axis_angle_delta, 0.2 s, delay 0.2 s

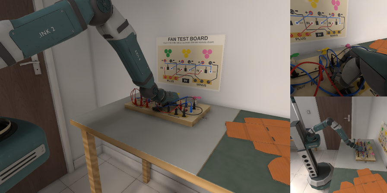R 728 -255 39, 64 24 -73, 44 -89 9, 0, tips 20 35 107, 19 57 108, 6 44 67. Base. Camera -124 -415 364, 90 30 -31, 31 -95 -3

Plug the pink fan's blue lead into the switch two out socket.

position: -0.2 0.1 1.0; rotation: -0.48 0.70 0.53 15.2; gripper: 0.9; thumb: -0.3 -0.5 0.0; index: -0.1 0.7 0.0; middle: 0.0 0.0 0.6
base: 0.0 0.0 0.0
